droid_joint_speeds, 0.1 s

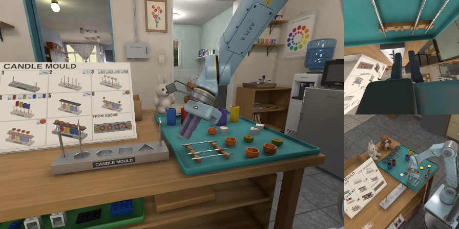R joints -11 11 4 128 29 57 44, 385 188 70, -12 52 -84, -98 -22 0, 14. Torso joints 349. Base. Camera -26 321 232, 94 -23 -25, -24 -97 -1

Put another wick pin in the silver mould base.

[0.53, 0.18, -0.13, 0.15, 0.74, 0.25, -0.84, 0.81, 0.000, 0.000, 0.000, 0.00]
